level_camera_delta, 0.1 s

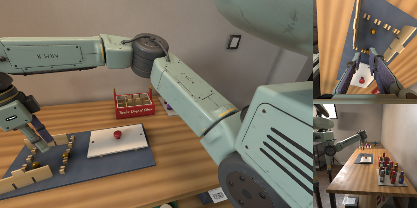R -314 309 297, 16 98 10, -62 2 79, 22. Base. Camera 418, 2 50 87, 100 -3 0

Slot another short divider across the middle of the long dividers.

R474502459502515500500 B500500500
